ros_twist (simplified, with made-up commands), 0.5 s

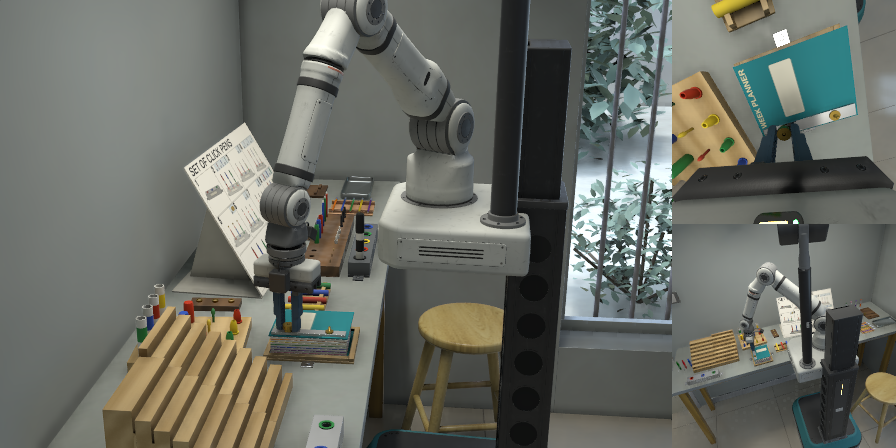R 295 436 845, 0 0 -100, -99 17 0, 19. Base. Camera -53 1874 1531, 17 -93 -32, -98 -18 0

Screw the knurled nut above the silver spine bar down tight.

twist: {linear: {x: 0.000, y: 0.002, z: -0.002}, angular: {x: 0.00, y: 0.01, z: -0.08}}
gripper: {position: 0.000}
cmd_vel: {linear: {x: 0.000, y: 0.000}, angular: {z: 0.000}}
